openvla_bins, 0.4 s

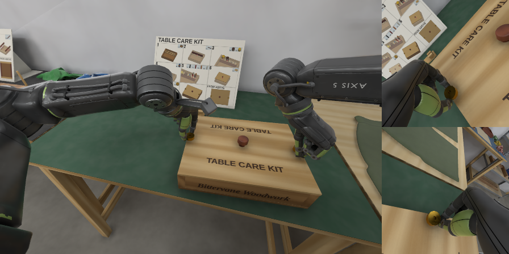R 297 71 439, 1 77 63, 87 30 -38, 0, tips 14 43 125, 17 53 126, 6 44 69, -10 41 62, -21 40 56. L -8 22 496, 0 78 63, -42 57 -70, 8, tips 10 -32 124, 18 -65 126, 7 -44 69, -10 -42 62, -21 -41 56. Base. Camera 416, 0 -78 -63

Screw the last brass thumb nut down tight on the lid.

128 128 128 128 128 128 0 128 128 128 128 128 128 128 128 128 128 128 128 128 128 128 128 128 128 128 128 128 45 129 140 130 128 116 130 128 128 128 128 128 128 128 128 128 128 128 128
